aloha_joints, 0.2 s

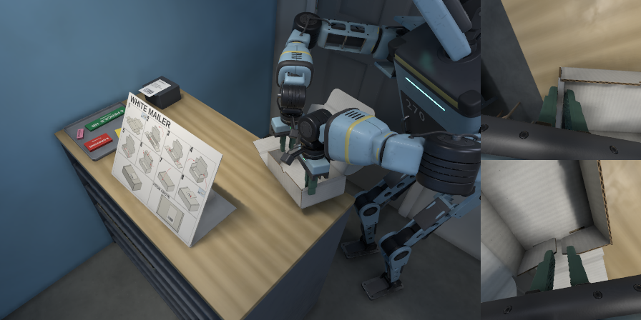R joints 125 30 -107 99 95 -77 -21, 507 -130 69, 0 -1 -100, 100 -2 0, 20. L joints 133 16 -112 90 -78 82 67, 521 89 104, 1 18 -98, -4 -98 -18, 13. Torso joints 402. Base. Camera 864 635 836, -17 -69 -71, -97 26 -2
[2.319, 0.276, -1.961, 1.563, -1.370, 1.434, 1.172, 0.11, 2.185, 0.521, -1.864, 1.729, 1.651, -1.344, -0.365, 0.18, 0.402, 0.000, 0.000, 0.000]

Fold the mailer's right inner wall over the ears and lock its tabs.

[2.299, 0.288, -1.954, 1.546, -1.377, 1.402, 1.150, 0.08, 2.171, 0.519, -1.870, 1.722, 1.648, -1.334, -0.370, 0.21, 0.401, 0.000, 0.000, 0.000]
